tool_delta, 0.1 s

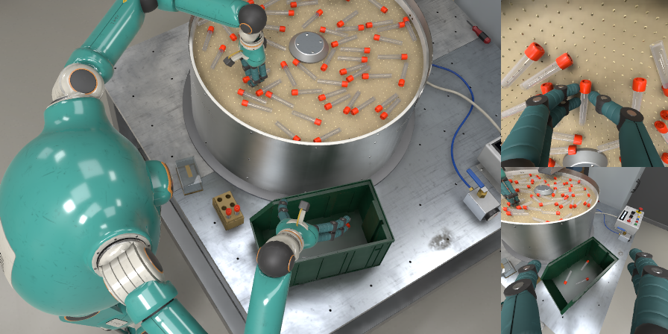R 205 1417 695, 42 57 70, 90 -15 -41, 126, tips 0 -75 146, 12 74 147, -12 74 147. L 71 1537 1169, 4 100 3, -53 0 85, 10, tips 0 14 146, 12 -14 147, -12 -12 147. Base. Camera 2522, 4 87 50, 100 -4 0

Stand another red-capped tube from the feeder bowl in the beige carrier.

R500500500 L500501501500500500490t500487495i500510497m500507497
